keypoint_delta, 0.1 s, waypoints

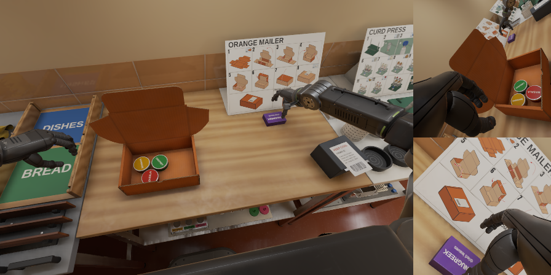R 294 537 540, -3 99 12, -21 -12 97, 76, tips 13 -5 104, 20 84 105, 5 84 105, -8 34 56, -18 33 50. L -339 389 221, 12 98 17, -60 21 -77, 24, tips 13 -22 104, 17 -58 105, 4 -58 105, -11 -58 102, -23 -60 92. Base. Head -10 54. Camera 624, 0 81 59, 100 0 0

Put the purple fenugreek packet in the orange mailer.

R503521503501500501503500501t500500500m500501500r500500499l500500499 L499500500498501496504499503t500500500l500500500 B500500500 E499499
